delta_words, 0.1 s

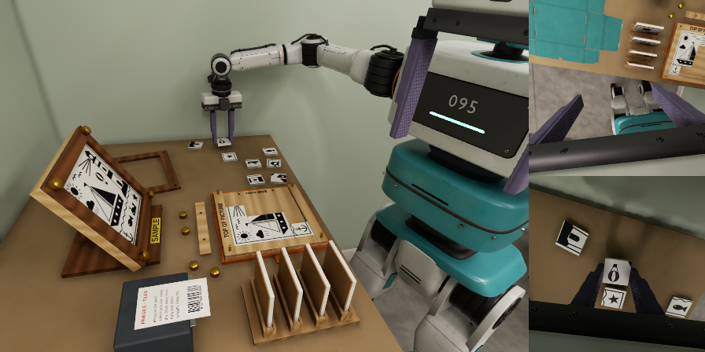R -127 491 1018, 0 100 -1, 94 0 35, 47. L 220 154 314, 0 100 0, -52 0 86, 128. Base. Camera 1391, 2 53 85, 100 -5 0

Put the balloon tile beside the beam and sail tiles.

R right 12 up 23 near 35 tipnear 1 ccw 9 close 10 L right 0 B500500500
